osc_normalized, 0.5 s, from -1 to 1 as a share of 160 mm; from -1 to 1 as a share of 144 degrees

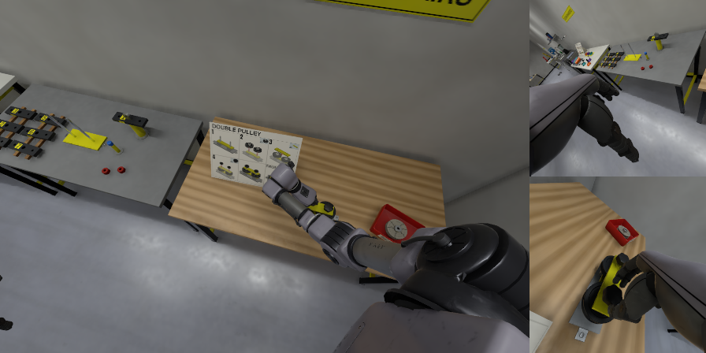R 330 -397 976, 0 0 -100, -89 -45 0, 40, tips 11 20 124, 23 75 126, 5 76 125, -12 43 56, -28 40 51. L 592 425 1312, 0 0 -100, -100 0 0, 96, tips 15 12 123, 26 -105 124, 5 -106 125, -16 -106 122, -40 -102 103. Base. Camera 205 -43 1883, 32 -30 -90, -69 -73 0

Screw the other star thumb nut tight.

[-0.084, 0.135, 0.499, 0.001, -0.002, 0.178, -0.59, 0.023, -0.090, 0.003, 0.010, 0.093, -0.001, 0.000, 0.092, 0.001, 0.001, -0.010, 0.046, 0.002, -0.009, 0.038, 0.000, 0.000, 0.000, 0.000, 0.000, 0.000, -1.00, 0.000, 0.000, 0.000, 0.000, 0.000, 0.000, 0.000, 0.000, 0.000, 0.000, 0.000, 0.000, 0.000, 0.000, 0.000, 0.000, 0.000, 0.000]
